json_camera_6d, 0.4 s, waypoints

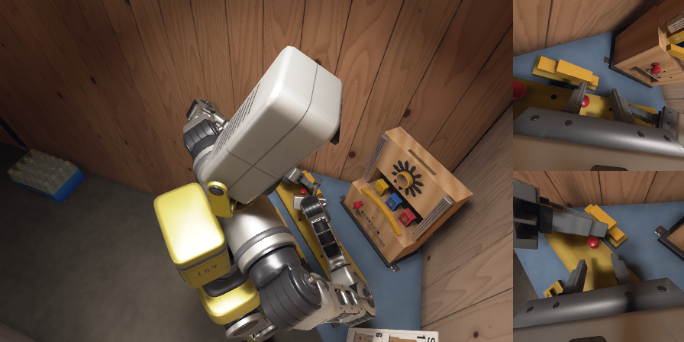R 193 107 1127, 7 -6 100, 99 8 -7, 44. L 202 44 1156, 75 46 47, 32 38 -87, 44. Base. Camera 1018, -1 -61 -79
{"right": {"position": [0.193, 0.107, 1.127], "rotation": [0.074, -0.995, -0.069, 0.995, 0.079, -0.069], "gripper": 0.044}, "left": {"position": [0.202, 0.044, 1.156], "rotation": [0.576, -0.805, -0.140, 0.316, 0.377, -0.871], "gripper": 0.044}, "base": [0.000, 0.000, 0.000]}

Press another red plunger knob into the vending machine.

{"right": {"position": [0.189, 0.074, 1.152], "rotation": [0.073, -0.995, -0.072, 0.994, 0.078, -0.070], "gripper": 0.044}, "left": {"position": [0.128, -0.013, 1.219], "rotation": [0.671, -0.656, -0.347, 0.408, 0.717, -0.566], "gripper": 0.044}, "base": [0.000, 0.000, 0.000]}
